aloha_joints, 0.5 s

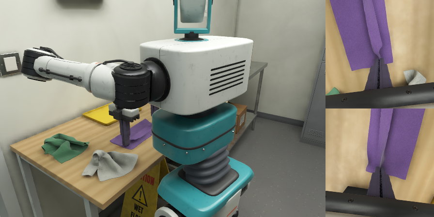R joints 82 38 -97 110 79 -81 -31, 406 -141 23, 0 0 -100, 97 24 0, 2. L joints 97 25 -115 118 85 -68 14, 346 79 23, 0 0 -100, -98 -21 0, 2. Torso joints 399. Base. Camera -396 549 536, 68 -63 -38, -68 -73 -1
[1.686, 0.436, -2.006, 2.053, 1.482, -1.183, 0.251, 0.01, 1.426, 0.670, -1.698, 1.928, 1.386, -1.408, -0.536, 0.02, 0.399, 0.000, 0.000, 0.000]

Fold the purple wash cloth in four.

[1.666, 0.430, -2.018, 2.037, 1.464, -1.174, 0.250, 0.01, 1.410, 0.664, -1.706, 1.911, 1.369, -1.395, -0.544, 0.00, 0.398, 0.000, 0.000, 0.000]
